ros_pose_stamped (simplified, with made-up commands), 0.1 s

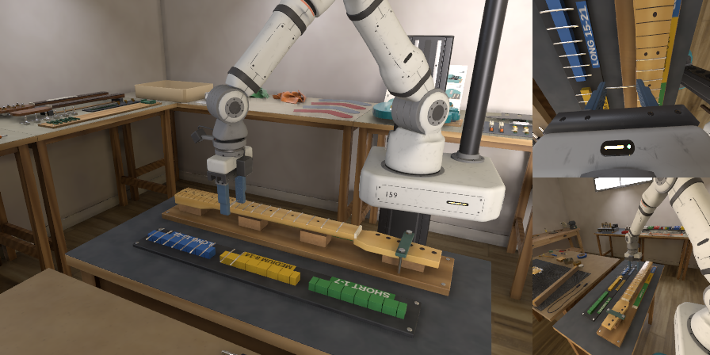R 434 -369 92, -5 0 -100, -99 14 5, 54. Base. Camera 1168 -18 456, -88 -32 -35, -35 94 0
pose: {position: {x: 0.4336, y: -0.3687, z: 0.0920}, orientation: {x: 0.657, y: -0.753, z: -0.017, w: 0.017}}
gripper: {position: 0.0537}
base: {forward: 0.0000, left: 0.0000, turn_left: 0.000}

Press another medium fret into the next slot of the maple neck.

pose: {position: {x: 0.3945, y: -0.3981, z: 0.0905}, orientation: {x: 0.657, y: -0.753, z: -0.027, w: 0.025}}
gripper: {position: 0.0439}
base: {forward: -0.0001, left: 0.0000, turn_left: 0.000}
